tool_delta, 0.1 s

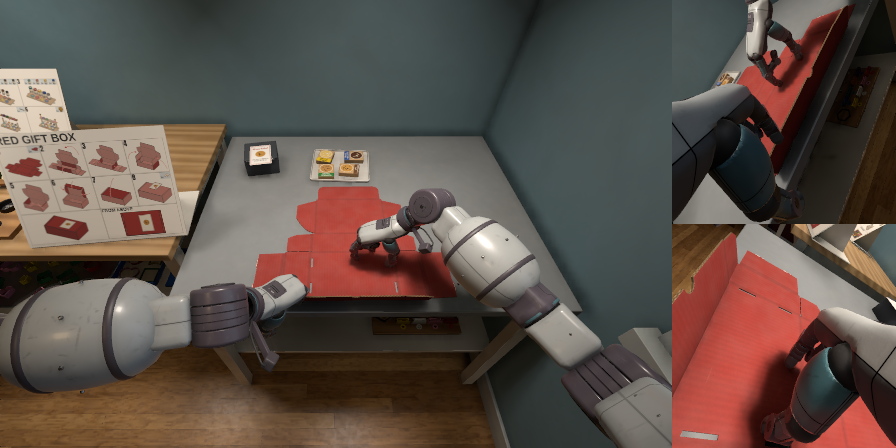R 103 725 520, -1 100 0, -97 -1 24, 48, tips 23 11 153, 22 104 155, 8 55 93. L -114 655 318, -12 99 11, -59 2 -81, 46, tips 21 -12 152, 22 -103 153, 9 -54 93. Base. Head 0 48. Camera 747, 0 74 67, 100 0 0

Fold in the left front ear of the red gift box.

R502498515501501500503t502497500i501501500m500500500 L483517511500494519499t500500500m500500500 B500500500
